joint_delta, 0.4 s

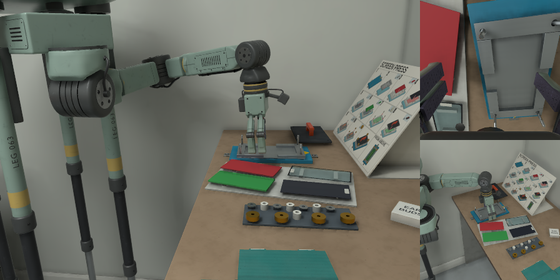R joints -114 92 80 119 86 93 -29, 489 352 46, 8 3 -100, -41 91 0, 117. Torso joints 605. Base. Camera 953 -424 339, -61 74 -29, 78 63 -4

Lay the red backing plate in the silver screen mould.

R489472468626525451514455 T505 B500500500
